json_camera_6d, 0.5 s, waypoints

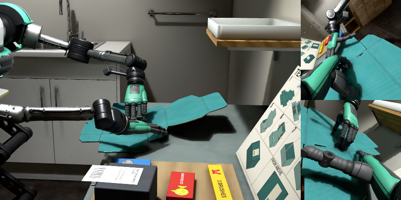R -36 157 1189, 18 87 45, 64 -45 62, 96, tips 122 1 32, 26 143 97, 5 153 102, -17 145 97, -40 123 85. L -66 83 1327, 1 96 27, 1 -27 96, 71, tips 15 -4 125, 21 -90 125, 4 -91 125, -13 -90 121, -28 -92 108. Base. Camera 1245, 1 -97 -26
{"right": {"position": [-0.036, 0.157, 1.189], "rotation": [-0.742, -0.178, 0.646, 0.645, -0.453, 0.616], "gripper": 0.096, "thumb": [0.122, 0.001, 0.032], "index": [0.026, 0.143, 0.097], "middle": [0.005, 0.153, 0.102], "ring": [-0.017, 0.145, 0.097], "little": [-0.040, 0.123, 0.085]}, "left": {"position": [-0.066, 0.083, 1.327], "rotation": [-1.000, 0.005, 0.007, 0.006, -0.267, 0.964], "gripper": 0.071, "thumb": [0.015, -0.004, 0.125], "index": [0.021, -0.090, 0.125], "middle": [0.004, -0.091, 0.125], "ring": [-0.013, -0.090, 0.121], "little": [-0.028, -0.092, 0.108]}, "base": [0.000, 0.000, 0.000]}

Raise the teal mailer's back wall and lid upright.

{"right": {"position": [-0.029, 0.157, 1.191], "rotation": [-0.768, -0.171, 0.618, 0.616, -0.461, 0.638], "gripper": 0.096, "thumb": [0.122, 0.001, 0.032], "index": [0.026, 0.143, 0.097], "middle": [0.005, 0.154, 0.102], "ring": [-0.017, 0.145, 0.098], "little": [-0.040, 0.123, 0.085]}, "left": {"position": [-0.068, 0.097, 1.333], "rotation": [-1.000, -0.007, 0.010, 0.011, -0.309, 0.951], "gripper": 0.073, "thumb": [0.015, -0.004, 0.125], "index": [0.022, -0.095, 0.125], "middle": [0.004, -0.090, 0.127], "ring": [-0.013, -0.090, 0.121], "little": [-0.028, -0.092, 0.108]}, "base": [0.000, 0.000, 0.000]}
